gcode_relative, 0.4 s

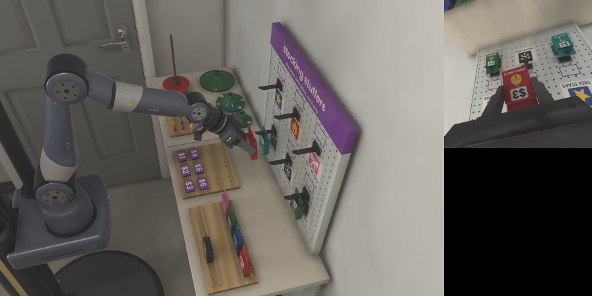R 643 -32 307, 69 -10 -72, 4 99 -10, 55. Base. Camera 336 -869 1177, 18 68 -71, 97 -26 0

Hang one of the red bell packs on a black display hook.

G91 G1 X45.3 Y16.8 Z29.2 A4.4 B3.0 C0.9 S52.8
